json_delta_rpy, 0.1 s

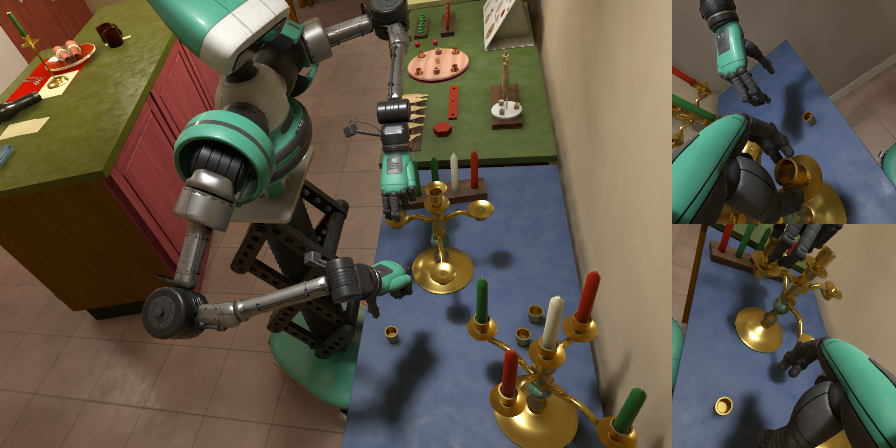R 322 -311 207, 0 0 -100, 49 87 0, 70, tips 15 4 125, 24 89 126, 6 89 125, -10 40 66, -21 39 59. L 317 -87 252, -1 3 -100, -4 100 3, 36, tips 15 -21 124, 24 -72 125, 6 -72 125, -10 -39 63, -21 -39 58. Base. Camera 503 -861 1022, -29 65 -70, 96 20 -22

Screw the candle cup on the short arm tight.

{"left": {"position": {"x": -0.2, "y": -0.3, "z": 0.1}, "rotation": {"roll": 0.4, "pitch": -0.6, "yaw": 8.8}, "ring": {"ring_x": 0.1, "ring_y": 0.1, "ring_z": 1.4}}}
